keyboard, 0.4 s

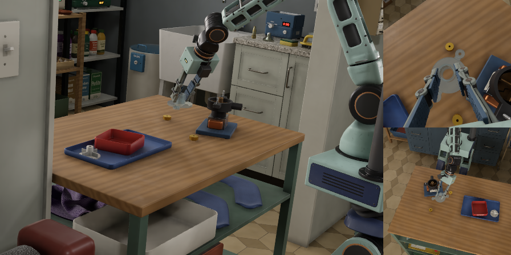R 15 475 1952, -28 84 46, 85 -1 53, 32. Base. Camera 1469, 3 28 96, 100 -10 0

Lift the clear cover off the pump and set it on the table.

> a3 f64 q1 x10
